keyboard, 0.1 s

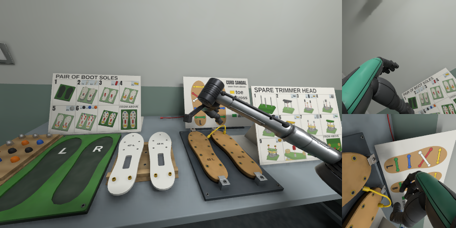R 212 219 462, 67 72 18, -26 0 97, 15, tips 17 26 106, 18 68 108, 6 43 75, -9 40 66, -21 39 60. L -278 -125 203, -11 66 75, 9 76 -65, 96, tips 15 12 123, 21 -106 124, 4 -106 125, -13 -107 122, -28 -104 102. Base. Head -8 6. Camera 328, 2 40 92, 100 -4 0

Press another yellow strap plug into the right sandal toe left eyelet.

R> f1
